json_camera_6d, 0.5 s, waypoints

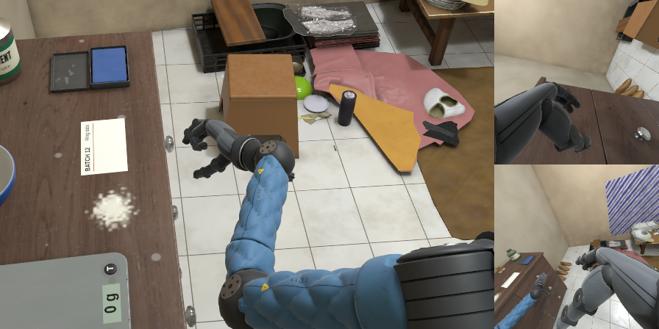R 465 -223 950, -77 57 28, -19 -63 75, 96, tips 17 -13 122, 29 106 124, 6 107 125, -18 107 121. L -102 -17 1314, -72 42 55, 21 89 -40, 57, tips 17 -10 124, 27 -83 125, 6 -83 124, -13 -40 67. Camera 1248, 4 -67 -74
{"right": {"position": [0.465, -0.223, 0.950], "rotation": [-0.606, -0.527, -0.595, -0.192, -0.630, 0.753], "gripper": 0.096, "thumb": [0.017, -0.013, 0.122], "index": [0.029, 0.106, 0.124], "middle": [0.006, 0.107, 0.125], "ring": [-0.018, 0.107, 0.121]}, "left": {"position": [-0.102, -0.017, 1.314], "rotation": [0.655, 0.170, 0.736, 0.214, 0.893, -0.396], "gripper": 0.057, "thumb": [0.017, -0.010, 0.124], "index": [0.027, -0.083, 0.125], "middle": [0.006, -0.083, 0.124], "ring": [-0.013, -0.040, 0.067]}}

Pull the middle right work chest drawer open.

{"right": {"position": [0.466, -0.223, 0.951], "rotation": [-0.606, -0.527, -0.596, -0.193, -0.629, 0.753], "gripper": 0.096, "thumb": [0.017, -0.013, 0.122], "index": [0.029, 0.106, 0.124], "middle": [0.006, 0.107, 0.125], "ring": [-0.018, 0.107, 0.121]}, "left": {"position": [-0.107, 0.004, 1.338], "rotation": [0.680, 0.184, 0.710, 0.146, 0.915, -0.377], "gripper": 0.053, "thumb": [0.017, -0.012, 0.123], "index": [0.027, -0.082, 0.125], "middle": [0.006, -0.081, 0.125], "ring": [-0.013, -0.040, 0.066]}}
